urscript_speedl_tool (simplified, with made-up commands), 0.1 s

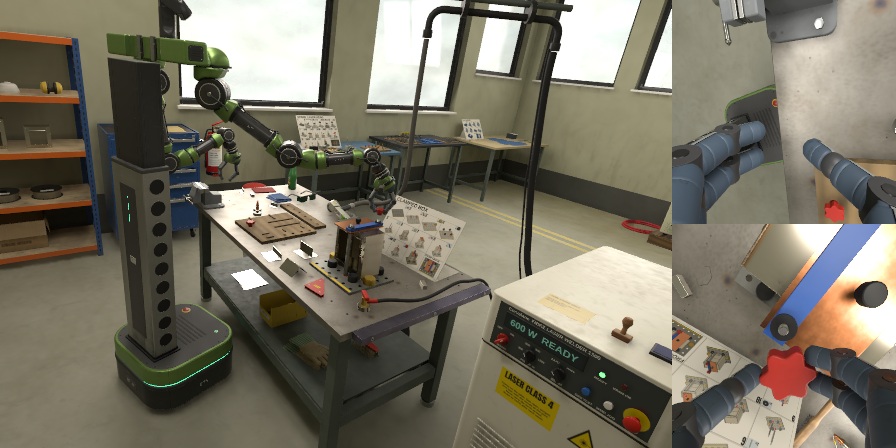R 253 573 1701, -1 100 0, -98 -1 19, 33, tips 0 -25 144, 12 24 146, -12 26 146. L -545 645 2207, -26 96 -12, 87 29 40, 30, tips 0 24 146, 12 -23 147, -12 -23 147. Base. Camera 1617, 4 36 93, 100 -10 0

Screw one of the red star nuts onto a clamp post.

right: speedl(in_tool([0.050, 0.006, 0.019, 0.00, 0.00, 0.00]), a=5)
right: rq_move(219)
right: set_thumb([0.000, 0.000, 0.000])
right: set_index([0.000, 0.000, 0.000])
right: set_middle([0.000, 0.000, 0.000])
left: speedl(in_tool([0.000, 0.000, 0.000, 0.00, 0.00, 0.00]), a=5)
left: rq_move(194)
left: set_thumb([0.000, 0.000, 0.000])
left: set_index([0.000, 0.000, 0.000])
left: set_middle([0.000, 0.000, 0.000])
set_base([0.000, 0.000, 0.00])
